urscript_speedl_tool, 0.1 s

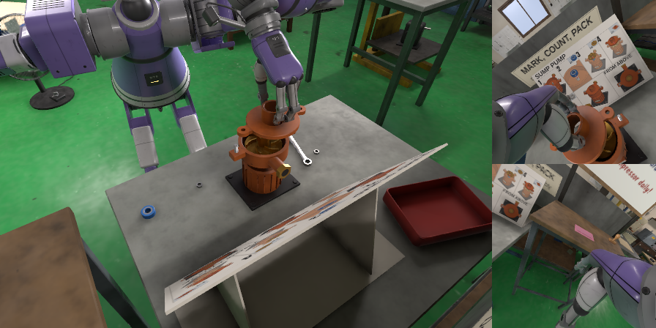R -569 334 357, 0 100 0, 36 0 -93, 96, tips 15 -12 123, 21 106 124, 4 106 125, -13 107 122. L 47 343 483, 0 100 0, -55 0 84, 38, tips 15 -19 124, 25 -71 125, 7 -72 125, -10 -43 55. Base. Camera 550, -1 71 70, 100 2 0

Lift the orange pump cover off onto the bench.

speedl(in_tool([0.000, 0.000, 0.000, 0.00, 0.00, 0.00]), a=5) # right
rq_move(0) # right
set_thumb([0.000, 0.000, 0.000]) # right
set_index([0.000, 0.000, 0.000]) # right
set_middle([0.000, 0.000, 0.000]) # right
set_ring([0.000, 0.000, 0.000]) # right
speedl(in_tool([-0.200, -0.087, -0.002, 0.00, 0.00, 0.00]), a=5) # left
rq_move(194) # left
set_thumb([0.000, 0.000, 0.000]) # left
set_index([0.000, 0.000, 0.000]) # left
set_middle([0.000, 0.000, 0.000]) # left
set_ring([0.000, 0.000, 0.000]) # left
set_base([0.000, 0.000, 0.00])
